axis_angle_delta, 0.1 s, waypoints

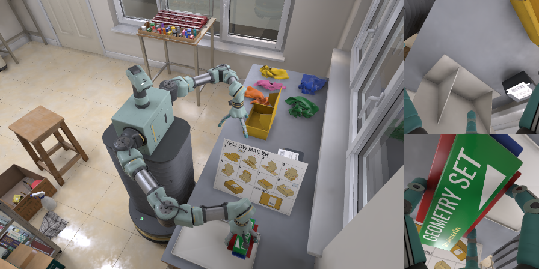R 616 -306 884, 0 0 -100, -100 0 0, 119, tips 0 -78 146, 53 33 149, -53 32 149. L 439 263 939, 10 -11 -99, 29 95 -8, 142, tips 0 102 133, 88 -51 134, -88 -51 134. Base. Camera 660 -762 2036, -27 61 -75, 93 37 -3

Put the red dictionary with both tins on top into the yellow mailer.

right position: 0.2 2.2 6.0; rotation: -0.02 -0.15 0.99 0.5; gripper: 10.3; thumb: 0.0 2.5 0.4; index: -0.3 -1.7 0.0; middle: 0.5 -1.8 0.0
left position: -0.1 0.0 0.0; rotation: -0.98 -0.16 -0.11 0.1; thumb: 0.0 0.0 0.0; index: 0.0 0.0 0.0; middle: 0.0 0.0 0.0
base: 0.0 -0.1 0.0
